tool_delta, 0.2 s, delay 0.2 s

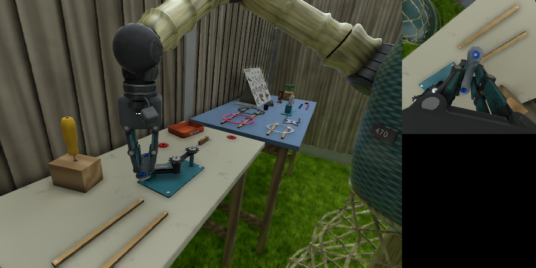R -113 235 406, 1 100 0, -99 1 -16, 19. Camera 369, 2 38 93, 100 -6 0

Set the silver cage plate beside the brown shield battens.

R561543517499500466493
